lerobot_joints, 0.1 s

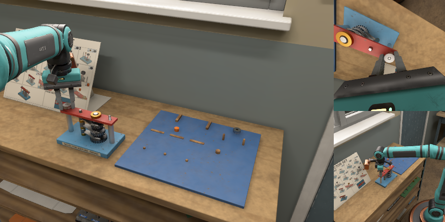R joints -7 -6 107 0 79 -13, 591 64 128, 0 0 -100, -35 94 0, 27. Base. Camera -205 -327 619, 85 6 -52, 9 -100 3
{"j1.pos": -6.9, "j2.pos": -5.7, "j3.pos": 107.0, "j4.pos": 0.1, "j5.pos": 78.9, "j6.pos": -13.4, "grip.pos": 24, "forward.pos": 0.0, "left.pos": 0.0, "turn_left.pos": 0.0}

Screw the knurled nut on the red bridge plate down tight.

{"j1.pos": -7.0, "j2.pos": -5.7, "j3.pos": 107.0, "j4.pos": -0.3, "j5.pos": 78.8, "j6.pos": 19.8, "grip.pos": 17, "forward.pos": 0.1, "left.pos": 0.0, "turn_left.pos": 0.0}
